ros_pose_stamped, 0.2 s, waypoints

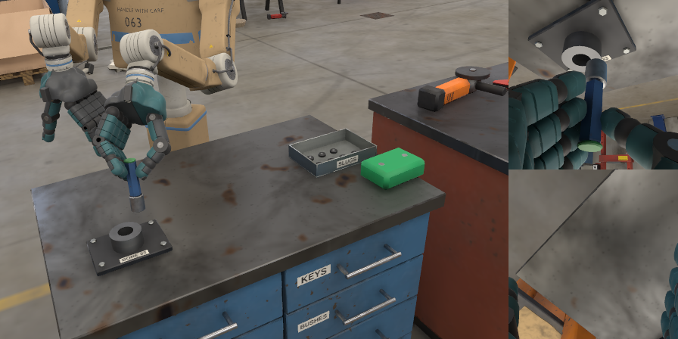R 620 53 1026, 0 0 -100, 0 100 0, 156, tips 0 -96 181, 43 93 184, 14 93 184, -14 93 184, -43 93 184. L 779 309 1051, 63 12 -77, -24 97 -5, 12, tips 0 20 179, 43 -18 183, 14 -18 183, -14 -18 183, -43 -18 183. Camera 1519 835 1514, -82 -29 -49, -30 95 -6
right_pose: {position: {x: 0.6195, y: 0.0527, z: 1.0259}, orientation: {x: -0.001, y: -1.000, z: 0.001, w: 0.001}}
right_gripper: {position: 0.1564}
right_thumb: {thumb_x: 0.0000, thumb_y: -0.0958, thumb_z: 0.1806}
right_index: {index_x: 0.0427, index_y: 0.0929, index_z: 0.1837}
right_middle: {middle_x: 0.0142, middle_y: 0.0929, middle_z: 0.1837}
right_ring: {ring_x: -0.0142, ring_y: 0.0929, ring_z: 0.1837}
right_little: {little_x: -0.0427, little_y: 0.0929, little_z: 0.1837}
left_pose: {position: {x: 0.7790, y: 0.3090, z: 1.0513}, orientation: {x: -0.124, y: 0.932, z: 0.020, w: 0.340}}
left_gripper: {position: 0.0122}
left_thumb: {thumb_x: 0.0000, thumb_y: 0.0202, thumb_z: 0.1790}
left_index: {index_x: 0.0427, index_y: -0.0177, index_z: 0.1833}
left_middle: {middle_x: 0.0142, middle_y: -0.0178, middle_z: 0.1833}
left_ring: {ring_x: -0.0142, ring_y: -0.0178, ring_z: 0.1833}
left_little: {little_x: -0.0427, little_y: -0.0177, little_z: 0.1833}

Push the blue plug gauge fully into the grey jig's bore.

right_pose: {position: {x: 0.6193, y: 0.0527, z: 1.0258}, orientation: {x: -0.001, y: -1.000, z: 0.001, w: 0.002}}
left_pose: {position: {x: 0.7991, y: 0.2931, z: 1.0432}, orientation: {x: -0.108, y: 0.927, z: 0.011, w: 0.360}}
left_gripper: {position: 0.0000}
left_thumb: {thumb_x: 0.0000, thumb_y: 0.0053, thumb_z: 0.1736}
left_index: {index_x: 0.0427, index_y: -0.0123, index_z: 0.1809}
left_middle: {middle_x: 0.0142, middle_y: -0.0105, middle_z: 0.1811}
left_ring: {ring_x: -0.0142, ring_y: -0.0105, ring_z: 0.1810}
left_little: {little_x: -0.0427, little_y: -0.0123, little_z: 0.1809}
